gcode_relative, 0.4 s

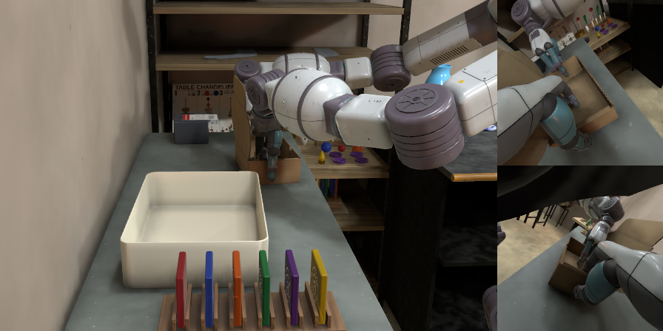R 766 -249 45, -6 32 -94, -17 93 33, 2, tips 20 43 152, 24 75 154, 9 56 79. L 729 -75 29, -2 9 -100, -25 96 9, 47, tips 21 -12 153, 21 -104 155, 9 -55 93. Base. Camera 650 1313 504, 9 -94 -32, -100 -10 1

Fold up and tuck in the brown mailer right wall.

T1 G91 G1 X-9.8 Y-1.1 Z-0.1 A-0.1 B0.1 C-6.2 S0.0
T2 G91 G1 X11.4 Y1.8 Z-2.2 A-0.3 B0.0 C-6.4 S48.7
